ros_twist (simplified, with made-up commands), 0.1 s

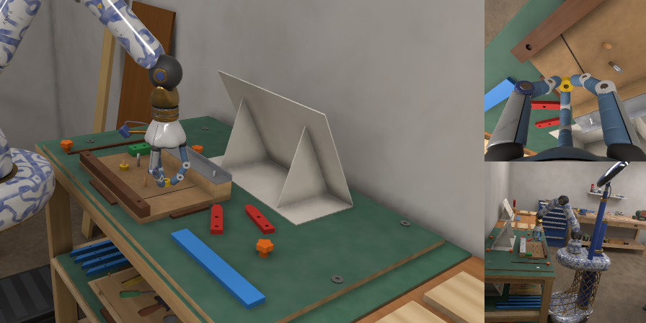R 404 -238 87, 1 -2 -100, 90 44 0, 18, tips 0 -16 146, 16 8 146, -15 9 146. Base. Camera -131 -1149 593, 59 70 -39, 78 -62 8

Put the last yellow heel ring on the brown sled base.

twist: {linear: {x: -0.002, y: 0.193, z: -0.011}, angular: {x: 0.00, y: 0.00, z: -0.48}}
gripper: {position: 0.003}
thumb: {thumb_x: 0.000, thumb_y: 0.000, thumb_z: 0.000}
index: {index_x: 0.000, index_y: 0.000, index_z: 0.000}
middle: {middle_x: 0.000, middle_y: 0.000, middle_z: 0.000}
cmd_vel: {linear: {x: 0.000, y: 0.000}, angular: {z: 0.00}}
